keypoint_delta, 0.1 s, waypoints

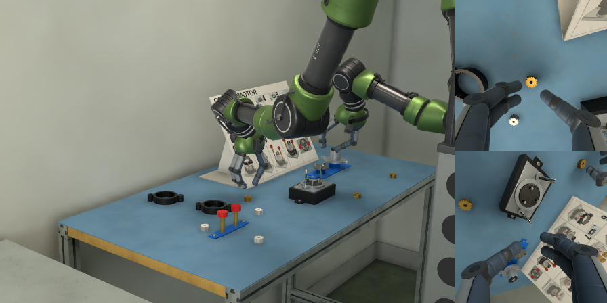R 312 496 1856, -39 85 36, -91 -41 -1, 26, tips 0 -22 145, 12 21 147, -12 21 147. L 69 587 1778, 0 100 -1, 85 0 52, 27, tips 0 22 145, 12 -22 146, -12 -22 146. Base. Camera 646, 0 27 96, 100 -1 0

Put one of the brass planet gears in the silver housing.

R511506498518504492523522475t500500500i500500500m500500500 L501501500503499502495499498t500500500i500500500m500500500 B500500500
